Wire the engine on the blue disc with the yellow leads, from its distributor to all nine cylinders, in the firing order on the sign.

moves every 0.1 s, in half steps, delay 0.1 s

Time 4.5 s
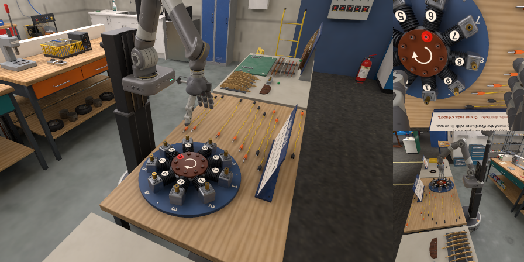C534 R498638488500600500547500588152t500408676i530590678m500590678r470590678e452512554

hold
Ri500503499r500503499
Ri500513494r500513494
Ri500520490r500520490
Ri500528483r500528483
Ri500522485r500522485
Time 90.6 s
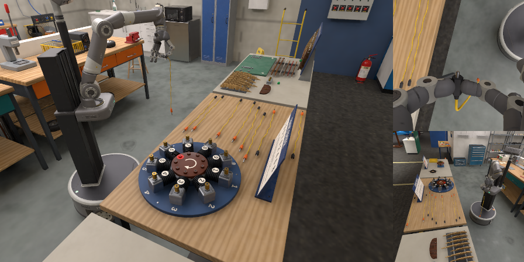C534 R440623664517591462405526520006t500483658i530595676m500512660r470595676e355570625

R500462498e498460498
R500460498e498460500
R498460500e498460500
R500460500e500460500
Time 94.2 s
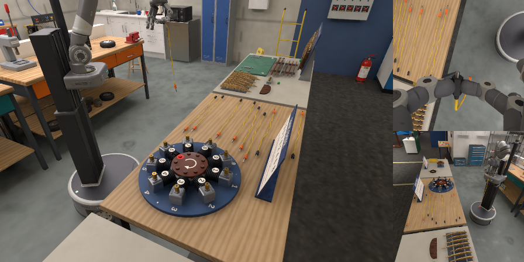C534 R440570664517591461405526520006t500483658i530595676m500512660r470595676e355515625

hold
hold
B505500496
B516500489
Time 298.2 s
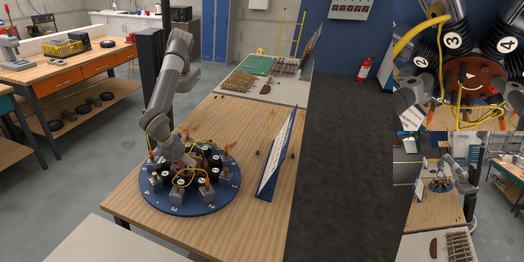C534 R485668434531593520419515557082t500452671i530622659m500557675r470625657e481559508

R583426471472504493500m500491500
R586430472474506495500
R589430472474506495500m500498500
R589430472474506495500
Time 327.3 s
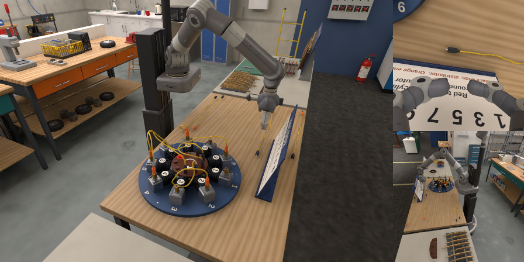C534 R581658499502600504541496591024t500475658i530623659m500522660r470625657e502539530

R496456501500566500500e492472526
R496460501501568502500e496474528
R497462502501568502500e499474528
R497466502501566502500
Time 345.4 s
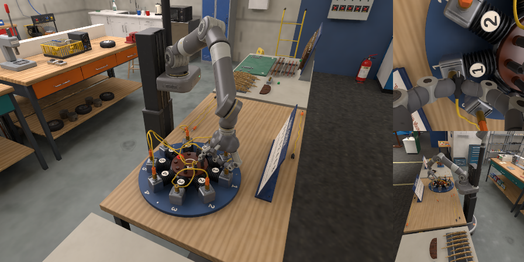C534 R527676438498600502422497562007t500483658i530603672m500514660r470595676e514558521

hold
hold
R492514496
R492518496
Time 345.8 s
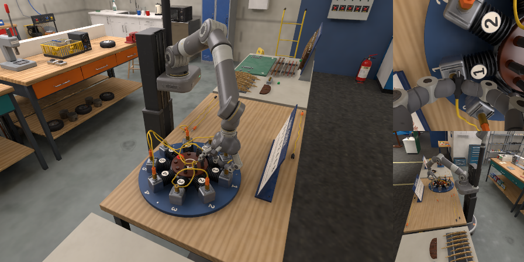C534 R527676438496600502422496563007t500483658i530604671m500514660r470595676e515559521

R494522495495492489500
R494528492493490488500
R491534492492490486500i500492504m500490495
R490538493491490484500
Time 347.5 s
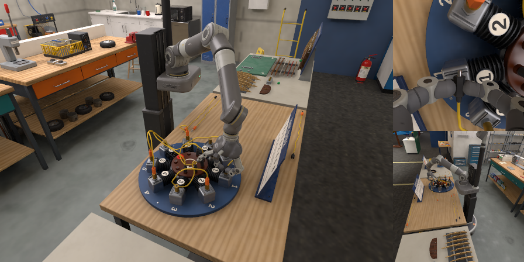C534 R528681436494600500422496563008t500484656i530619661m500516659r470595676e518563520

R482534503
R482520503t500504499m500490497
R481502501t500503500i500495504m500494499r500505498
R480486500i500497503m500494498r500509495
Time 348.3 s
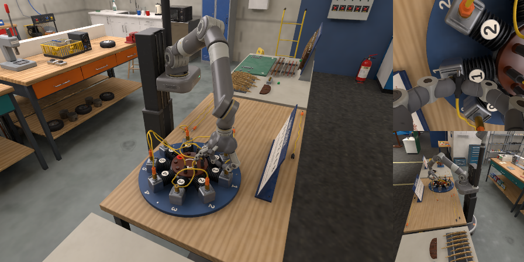C534 R525672436502600498420503560007t500483658i530613666m500514660r470604671e511552523

R498402511499500498500t500506497i500492505m500491495r500496502e479444533
R490404527502506499500i500492505m500490495r500495503
R480420557502514499500i500492505r500495503
R475444583502522499500i500492504r500495503
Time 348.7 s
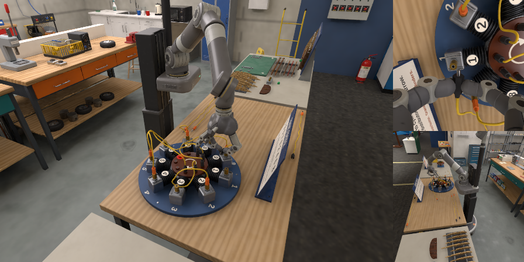C534 R523651441504600498421504562007t500483658i530604672m500514660r470600674e507538534

R470466597503526500500i500493503
R468490601503526500500
R470516601503526500500i500497502r500498501
R473536599504526502500
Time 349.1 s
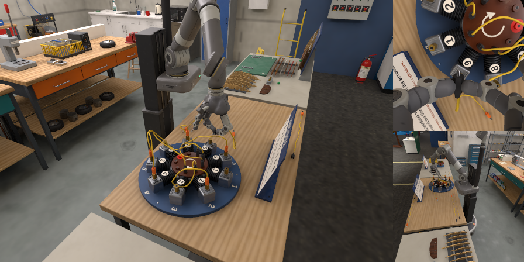C534 R517646462505600497435505576007t500483658i530596675m500514660r470596676e503524550

R476552592504524502500
R477566584503522500500
R477574577503520500500
R483576567501516502500e505504494
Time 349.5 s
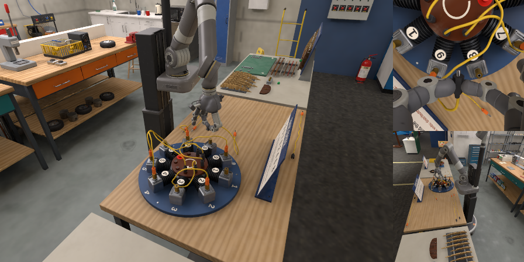C534 R511658482504600498450504586007t500483658i530595677m500514660r470595676e503522556

R487582557500514500500
R488580544502512499500
R493568528503508500500
R497548512500504500500
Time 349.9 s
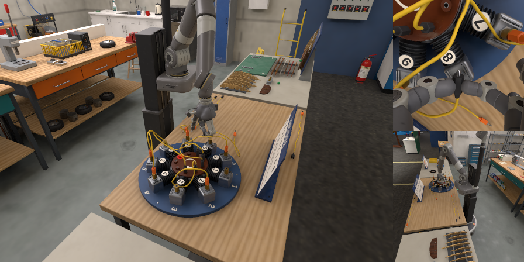C534 R508675494504600498459503591007t500483658i530595677m500514660r470595677e506526550

R499522506
hold
R502498499
hold
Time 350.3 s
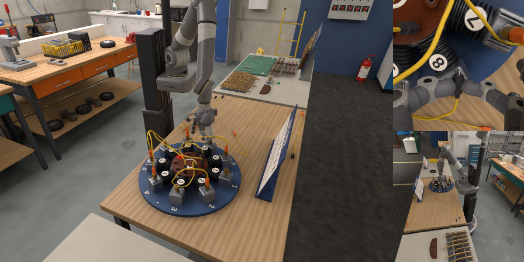C534 R508680495504600498460504591007t500483658i530595677m500514660r470595677e506527548

hold
hold
R504500499502502503500
R512502499505502506500
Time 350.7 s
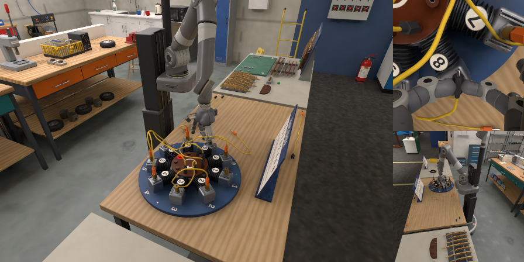C534 R508680495503600498460503592007t500483658i530595677m500514660r470595677e508527548

R512510499503502508500
R510516500
R506518501
R504520502
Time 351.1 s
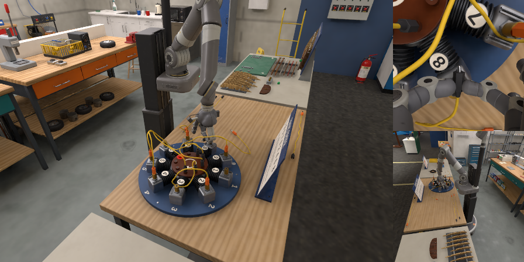C534 R510682494500600500461500592008t500484658i530595677m500515660r470595677e511530548

R504522502
R505522504
hold
hold
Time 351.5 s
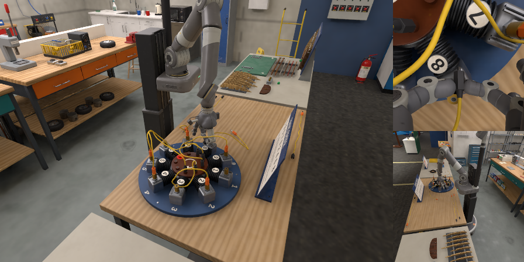C534 R510684495500600500461500592009t500484657i530595677m500516661r470595677e512531547

hold
hold
hold
hold
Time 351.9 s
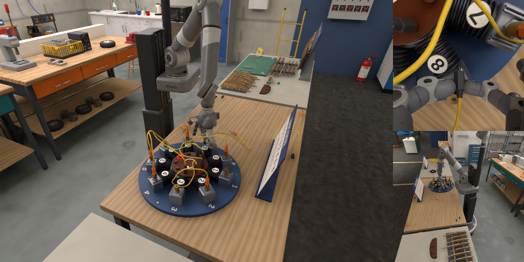C534 R510684495500600500461500592009t500484657i530595677m500516660r470595677e512531547

hold
Rt500508497i500502499m500482491r500502499
Rt500515492i500506497m500471482r500506497
Rt500522487i500505497m500463472r500505497
Ri500502499m500462471r500502499
R500504500t500522486i500499500m500461470r500499500
R495494496t500522486i500497501m500461469r500498501
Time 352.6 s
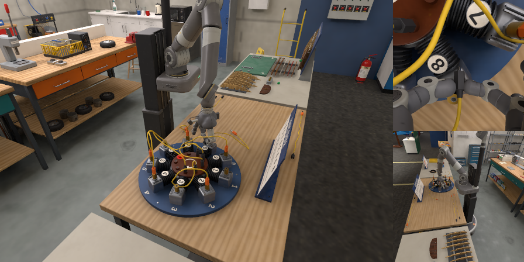C534 R510684495500600500461500592009t500484657i530599674m500517661r470599674e512531547

R492462496t500523485m500460468r500498501
R493428498
R496412501t500524484i500499501m500460466r500498501
R497410500t500525483i500499501m500461468r500498501e465458553
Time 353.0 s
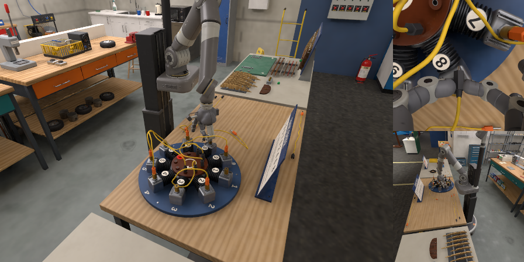C534 R509673494500600500461500592008t500484658i530596675m500516661r470597675e508524555

R499410498
R495408496
R487412489503498498500
R473420477504494495500
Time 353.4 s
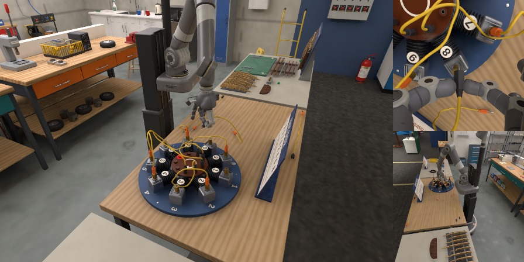C534 R508653493500600500461501592008t500485658i530596676m500516662r470595676e498516566

R454444457507490492500
R439470443511488487500
R430490435512486486500
R427498432511486484500
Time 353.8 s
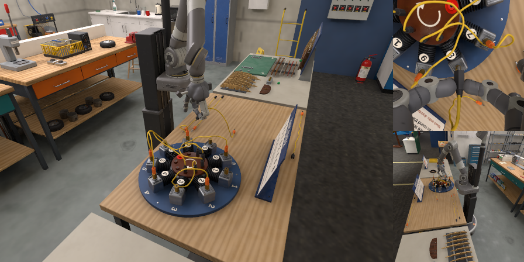C534 R497642484508600506454499589008t500485658i530596676m500516662r470595676e493517558

R427506435511486484500
R433518440513486481500
R458544459515488477500
R483570480518492474500
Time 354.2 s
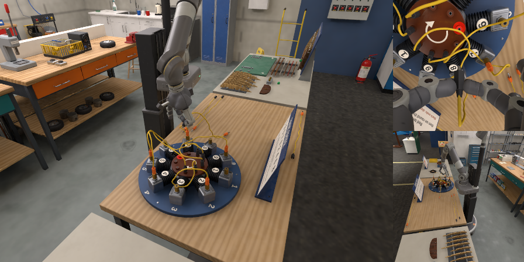C534 R482645470520597517444497583008t500485658i530596676m500516662r470595676e489528537

R506580501517496475500e469558421
R519578513515500477500
R524576519513502478500
R524578519513502481500
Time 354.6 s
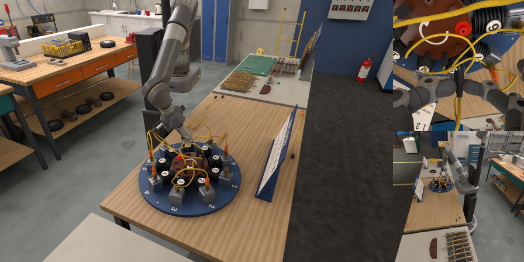C534 R485662471536588531441496581008t500485658i530596676m500516662r470595676e483541521

R522574516511502482500
R517564513509502486500
R507544510504500492500
R504526505500500497500i500499500m500460466r500499500
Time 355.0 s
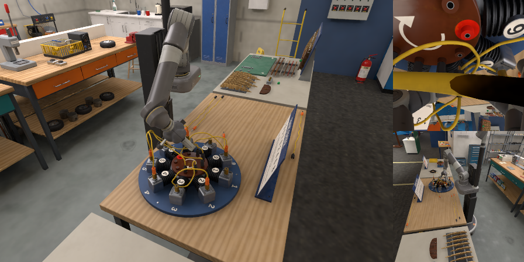C534 R489677474547580537441496581008t500485658i530595676m500516662r470595676e481551513

hold
R500502500
hold
hold
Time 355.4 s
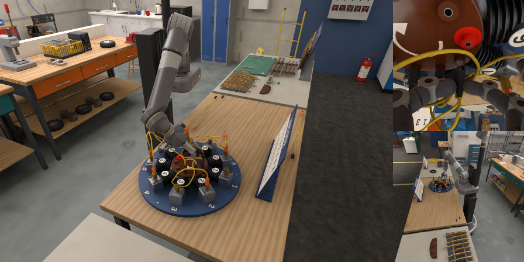C534 R489679475547580537441497581008t500485658i530594676m500516662r470594676e481552512

R500502500
R500506500
R501510502
R501512502
R501512502
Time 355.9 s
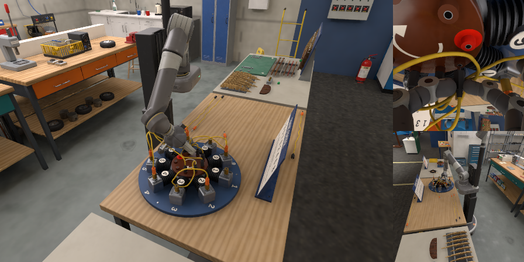C534 R489681475547580537441497581008t500485658i530594676m500516662r470594676e481553511

R501512502
R501516502
R501518502
R501522502
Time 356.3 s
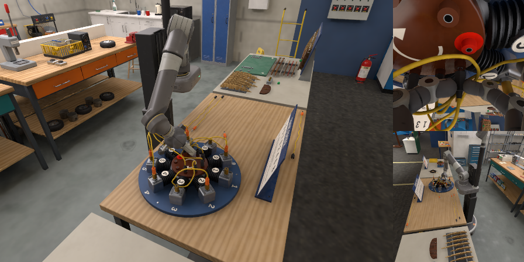C534 R489682475547580537442497581008t500485657i530594676m500516661r470594676e481554511

R500524503
R500528503
R500532503
R502494499
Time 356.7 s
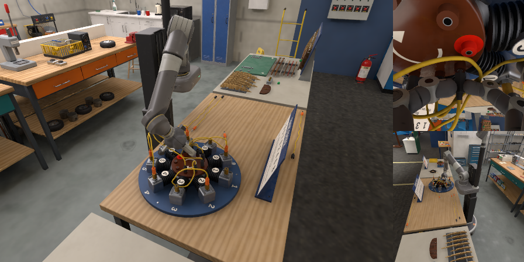C534 R489684475547580537442497581008t500485657i530594676m500516661r470594676e481556510

hold
hold
hold
hold
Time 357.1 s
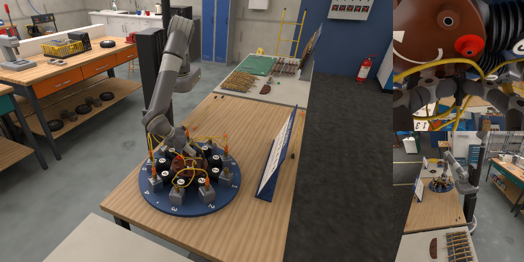C534 R489683474547580537442497581007t500485657i530594676m500516661r470594676e481554511

hold
R499494506
R499492506500502497500
hold
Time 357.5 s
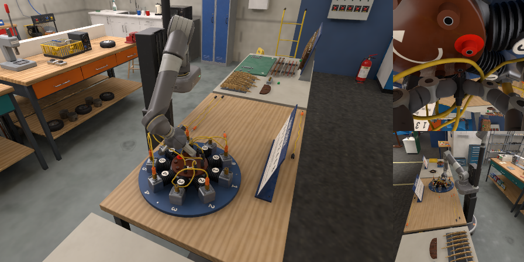C534 R489682475547580537442497581007t500485657i530594676m500516661r470594676e481554511

R498498501500500500500
R500500500
hold
hold
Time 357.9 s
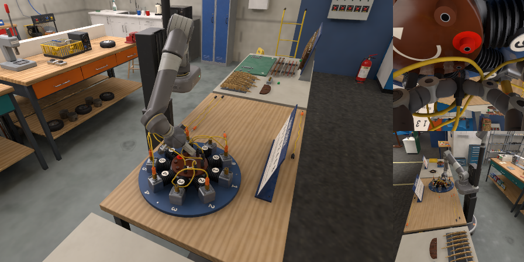C534 R489682475548580537442497581007t500485657i530594676m500516661r470594676e481553511

hold
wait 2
R500500500502504493500
R500500500508508487500
R497502500510510480500
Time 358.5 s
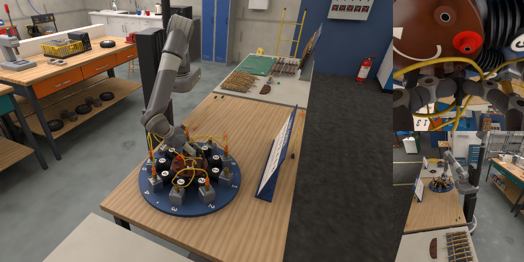C534 R489682475551577537444498583007t500485657i530594676m500516661r470594676e478555510

R497502500512510476500
R497500500511510477500
R497500500507508482500
R500500500503506490500
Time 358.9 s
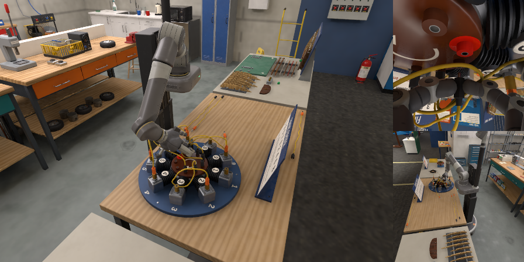C534 R489681475565565539449499586007t500485657i530594676m500516661r470595676e469561506

hold
hold
hold
R501506502
R501510502
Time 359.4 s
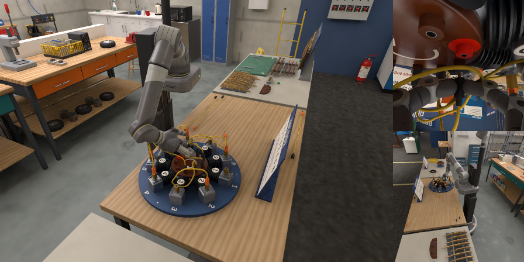C534 R489681475568563539451500587007t500485657i530594676m500516661r470596675e468562506

hold
hold
hold
R501502502
R501504502
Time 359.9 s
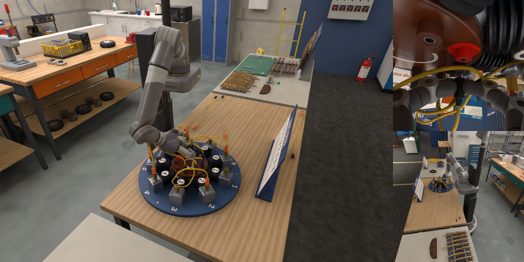C534 R489683475568563539451500587007t500485657i530594676m500516661r470596675e468563505

R501506502
hold
R502504499
hold
hold
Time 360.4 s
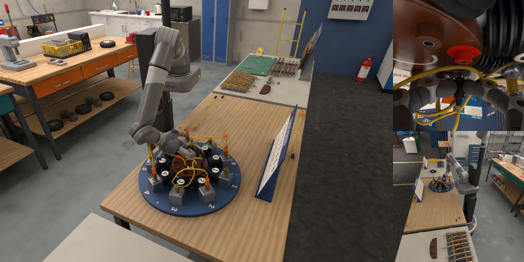C534 R489683475568563539451500587007t500485657i530594676m500516661r470597675e468563505

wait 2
R501502502
R503502500
R503500498
R502498499
R500500500
R500502500
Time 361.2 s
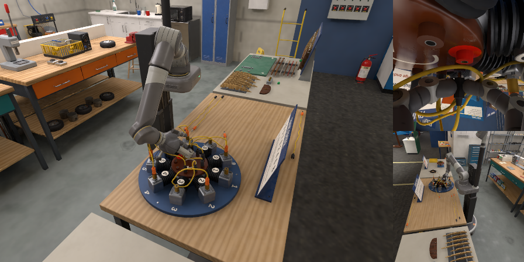C534 R489683475568563538451500587007t500485657i530594676m500516661r470597675e468563505

R500504500
R500506500
hold
R500506500500500500500
R498504501
R497502502
R498502504
R498500504
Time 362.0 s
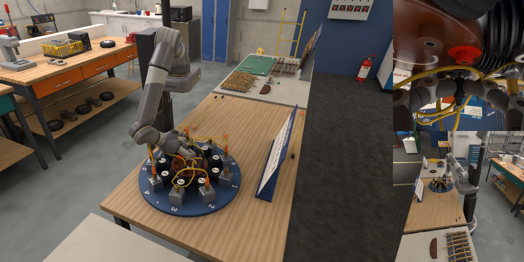C534 R489683475568563539451500587007t500485657i530594676m500516661r470596675e468563505

R499500506
hold
R500504503
hold
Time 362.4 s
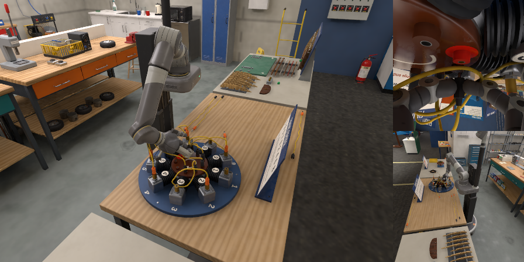C534 R488683475568563539451500587007t500485657i530594676m500516661r470595676e468563505

R501506502
hold
R503504500
R506502501
hold
R507500500
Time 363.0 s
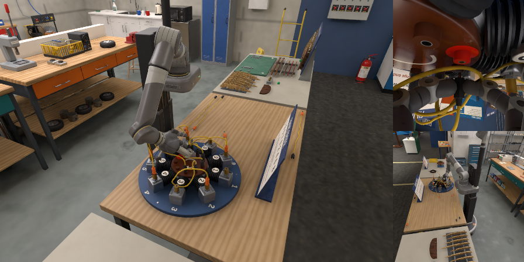C534 R489683475567563539450500587007t500485657i530594676m500516661r470595675e468563505

hold
R503502500
R500502500
R500504500
R500506500
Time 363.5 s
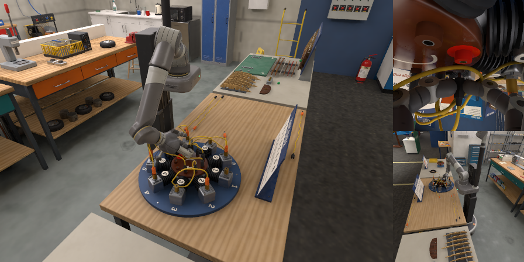C534 R489683475568563539450500587007t500485657i530594676m500516661r470596675e468563505

hold
R504504499
R505502496
R502502496
R502502496
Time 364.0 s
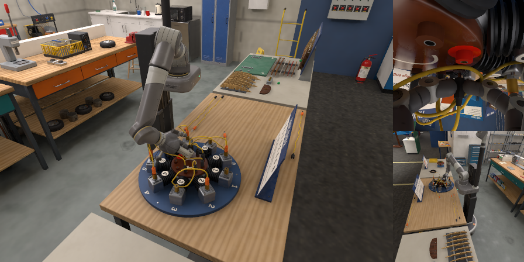C534 R489683475567563539450500587007t500485657i530594676m500516661r470597675e468564505

R502498496
R502500496
R500500497
R497498500
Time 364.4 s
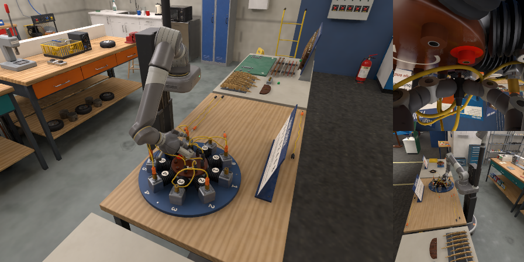C534 R489683474568563539450500587007t500485657i530594676m500516661r470596675e468564505

hold
R498502501
R500504500
R500506500
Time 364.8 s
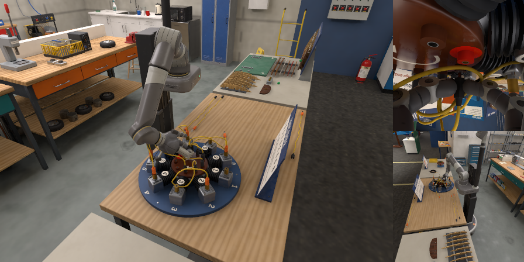C534 R489683474568563538451500587007t500485657i530594676m500516661r470595676e468564505

R500506500
hold
R500506503
R499502506
R496502505
R499502506
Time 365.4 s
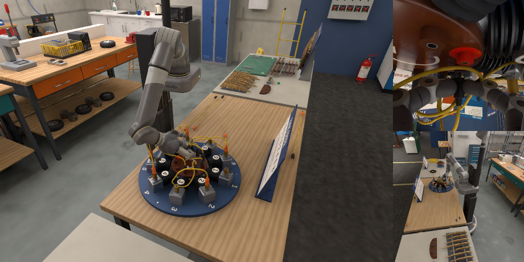C534 R488683474568563538451500587007t500485657i530594676m500516661r470594676e468564505

R499498506
R500500503
R500504500
R502504499
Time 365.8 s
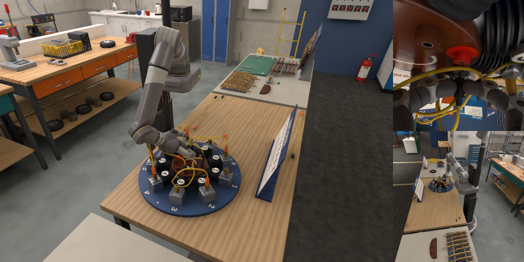C534 R488683475568563538451500587007t500485657i530594676m500516661r470594676e468564505

R502506499
hold
R501504502
R502502506
R502502503
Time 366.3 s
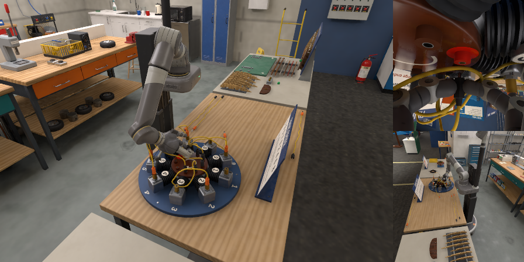C534 R488683475568563538451500587007t500485657i530594676m500516661r470594676e468563505

R504500505
R505500506
hold
R503502500
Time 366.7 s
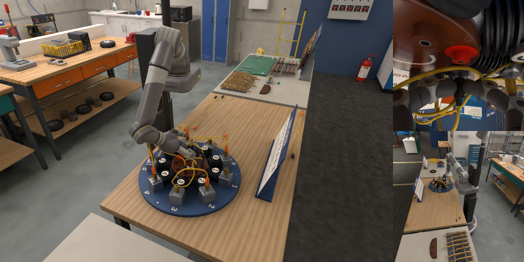C534 R488683476567563539450500587007t500485657i530594676m500516661r470595676e468563505

R502504499
R500506500
hold
R501508502
R501506502
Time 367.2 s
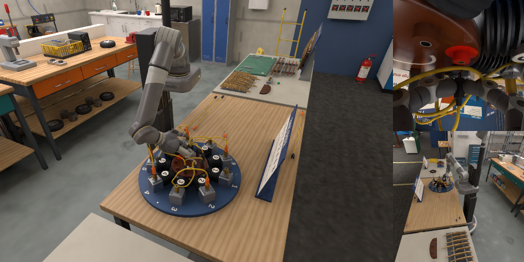C534 R488683475568563539450500587007t500485657i530594676m500516661r470595676e468563505

R504504502
R506502501
R507502502
R508500501
R506500501
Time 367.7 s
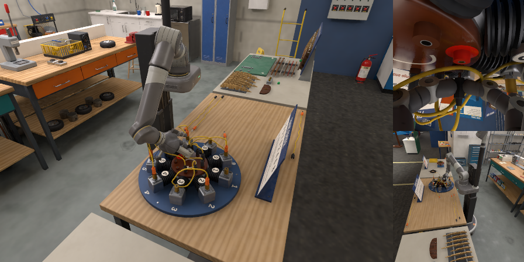C534 R489683475567563539450500587007t500485657i530594676m500516661r470595675e469563505

R501502502
hold
R501504502
R501506502
R503506500
R504504502
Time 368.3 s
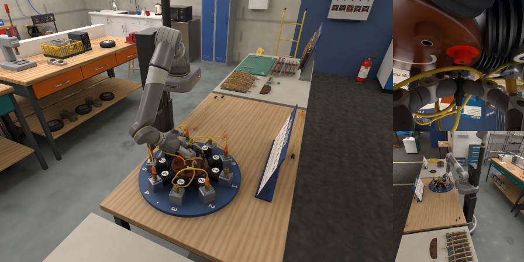C534 R489683475567563539450500587007t500485657i530594676m500516661r470596675e469563505

R507502500
R509502498
R510500500
R507498500
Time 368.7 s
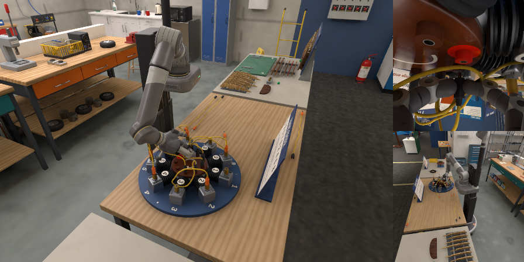C534 R489683475567563539450500586007t500485657i530594676m500516661r470597675e469563505

R503500498
R502502499
R500504500
R500506500
hold
